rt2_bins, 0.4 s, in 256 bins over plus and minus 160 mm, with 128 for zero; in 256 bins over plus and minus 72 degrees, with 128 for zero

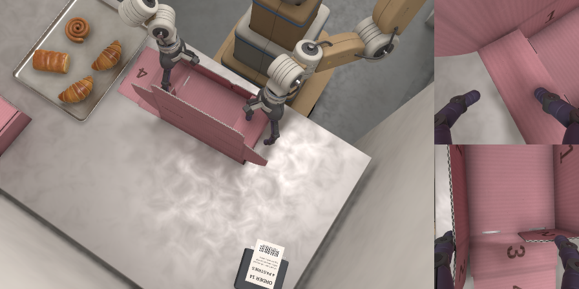R 429 -129 76, 15 25 -96, 99 -6 14, 126, tips 0 -74 147, 0 73 147. L 452 142 104, 41 0 -91, -43 -88 -20, 72, tips 0 45 145, 0 -43 145. Base. Camera 780 220 1360, -18 -12 -98, -53 85 -1

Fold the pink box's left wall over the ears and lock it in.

0 128 128 128 128 128 128 22 128 127 126 128 129 128 126 129 115 98 138 197 114 128 126 127 128 129 128 128 128 128
